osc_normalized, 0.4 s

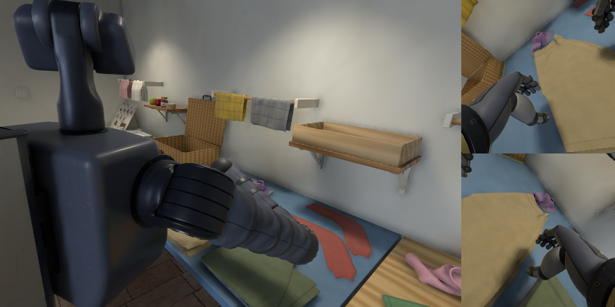R 541 -77 103, 5 0 -100, 100 6 5, 56, tips 15 12 124, 21 82 125, 4 82 125, -12 83 121, -27 84 109. L 554 167 118, 6 -1 -100, -96 28 -6, 56, tips 15 -11 125, 21 -82 125, 4 -83 125, -12 -83 122, -27 -85 109. Base. Camera -250 -414 556, 88 38 -27, 41 -91 5

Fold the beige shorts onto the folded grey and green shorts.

[0.022, 0.246, -0.006, 0.005, 0.004, 0.110, -0.17, 0.000, 0.000, 0.000, 0.000, 0.000, 0.000, 0.000, 0.000, 0.000, 0.000, 0.000, 0.000, 0.000, 0.000, 0.000, -0.087, 0.251, -0.004, -0.001, 0.007, 0.115, -0.16, 0.000, 0.000, 0.000, 0.000, 0.000, 0.000, 0.000, 0.000, 0.000, 0.000, 0.000, 0.000, 0.000, 0.000, 0.000, 0.000, 0.000, -0.113]
